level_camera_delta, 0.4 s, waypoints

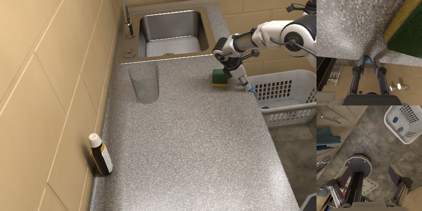R 560 705 1073, 0 100 0, 70 0 72, 96. L 277 782 902, 46 88 7, -15 0 99, 23. Camera 803, -8 69 72, 99 11 0

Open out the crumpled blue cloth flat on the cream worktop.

R500500500500500500500 L501503501498500514499
